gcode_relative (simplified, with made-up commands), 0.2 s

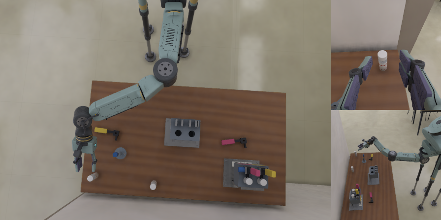R 906 -472 141, 80 -22 -56, -26 -97 0, 52. Base. Camera 825 -119 1146, -12 2 -99, 13 99 0

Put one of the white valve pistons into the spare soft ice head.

G91 G1 X8.1 Y0.0 Z-7.2
